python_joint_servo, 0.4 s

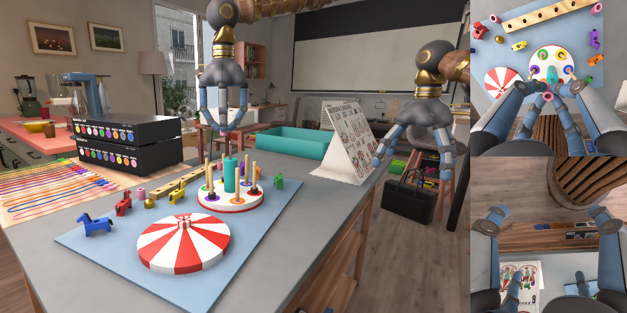R joints 51 -19 -74 118 -20 -111 -75, 408 11 130, 0 0 -100, 0 100 0, 195, tips 0 -110 179, 109 0 179, 0 109 179, -109 0 179. L joints -15 81 112 117 -71 -74 72, 446 560 234, 0 1 -100, 100 -2 0, 17, tips 0 18 179, 18 1 179, 0 -19 178, -18 0 179. Torso joints 548. Base. Camera -259 548 346, 96 -3 -28, -3 -100 0
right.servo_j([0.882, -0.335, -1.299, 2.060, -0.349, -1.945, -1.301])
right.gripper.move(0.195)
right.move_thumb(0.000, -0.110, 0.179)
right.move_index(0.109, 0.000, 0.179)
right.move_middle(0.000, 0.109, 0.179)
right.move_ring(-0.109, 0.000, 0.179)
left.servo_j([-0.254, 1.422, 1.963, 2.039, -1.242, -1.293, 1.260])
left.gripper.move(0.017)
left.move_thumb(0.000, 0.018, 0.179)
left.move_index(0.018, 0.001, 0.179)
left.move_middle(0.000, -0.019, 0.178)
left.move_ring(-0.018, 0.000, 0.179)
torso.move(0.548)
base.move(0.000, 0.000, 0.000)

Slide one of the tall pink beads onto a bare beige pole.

right.servo_j([0.884, -0.335, -1.303, 2.059, -0.350, -1.945, -1.299])
left.servo_j([-0.397, 1.439, 2.005, 2.017, -1.246, -1.247, 1.417])
left.gripper.move(0.002)
left.move_thumb(0.000, 0.008, 0.173)
left.move_index(0.002, -0.001, 0.170)
left.move_middle(0.000, -0.005, 0.171)
left.move_ring(-0.002, 0.001, 0.170)
